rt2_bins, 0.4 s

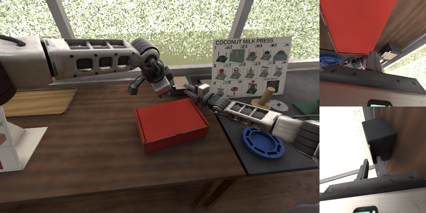R 641 -318 76, 93 33 -16, -15 -5 -99, 24. L 518 -164 176, 27 -39 -88, 96 11 25, 0. Base. Head -16 44. Camera 119 -23 510, 69 -20 -69, -28 -96 0

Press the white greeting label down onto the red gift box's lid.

0 128 128 128 128 128 128 255 128 128 128 128 128 128 255 128 128 128 128 128
